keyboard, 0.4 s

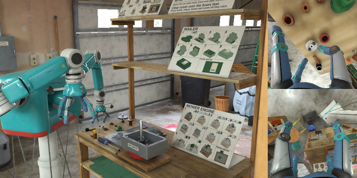R -221 307 981, 1 100 1, 32 -1 95, 126, tips 0 -73 123, 72 0 123, 0 72 123, -72 0 123. L -265 675 2000, 0 100 -1, 82 0 -57, 42, tips 0 28 123, 93 0 111, 0 -28 123, -97 0 108. Base. Camera 751, 0 21 98, 100 2 0

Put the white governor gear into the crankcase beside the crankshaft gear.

L> f15 w1
